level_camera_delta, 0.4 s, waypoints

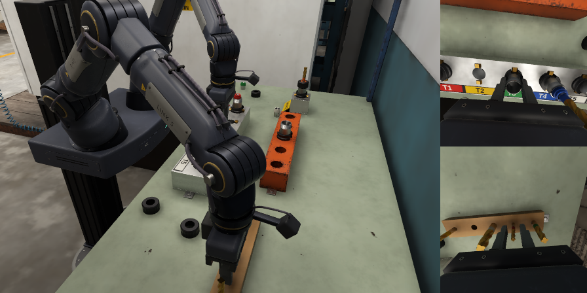R 19 462 333, 0 100 0, -31 0 -95, 27. L 10 421 810, 0 100 0, -29 0 -96, 32. Base. Camera 1369, 0 53 85, 100 -1 0

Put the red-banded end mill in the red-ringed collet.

R500500500500500500473 L500501500500500500515 B500500500
